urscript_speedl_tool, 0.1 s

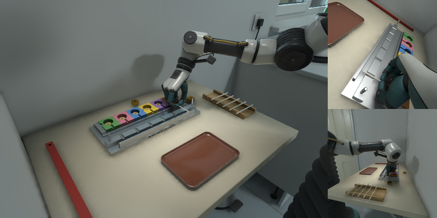R 60 406 663, 10 99 -12, -76 -1 -65, 0, tips 18 37 106, 19 52 108, 6 45 65, -10 42 57, -22 41 52. Base. Camera 425, 1 53 85, 100 -2 0

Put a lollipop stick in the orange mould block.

speedl(in_tool([0.000, 0.001, -0.010, 0.00, 0.00, 0.00]), a=5)
rq_move(245)
set_thumb([0.000, -0.034, 0.004])
set_index([-0.005, 0.045, 0.000])
set_middle([0.000, 0.000, 0.010])
set_ring([0.001, -0.001, 0.010])
set_little([0.000, 0.000, 0.000])
set_base([0.000, 0.000, 0.00])
